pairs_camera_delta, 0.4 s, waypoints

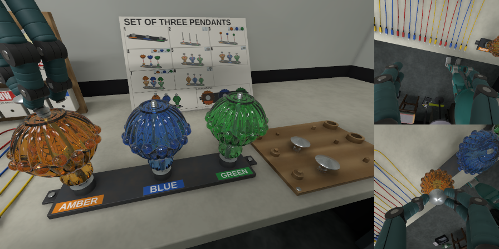R -175 -40 175, 0 85 53, 91 22 -36, 28, tips 0 -23 145, 12 22 146, -12 23 147. L -424 -49 -15, 0 85 53, 93 -20 31, 126, tips 0 75 145, 12 -74 147, -12 -74 147. Base. Head -18 32. Camera 242, 0 -85 -53

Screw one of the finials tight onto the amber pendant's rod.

R: position x=+2 y=-1 z=+0 rotation rx=+0.1 ry=+43.1 rz=+27.2 grip=-15 thumb thumb_x=+0 thumb_y=+17 thumb_z=-6 index index_x=+0 index_y=-13 index_z=-4 middle middle_x=+0 middle_y=-15 middle_z=-5 | L: position x=+0 y=+0 z=+0 | base forward=+0 left=+0 turn_left=+0.0
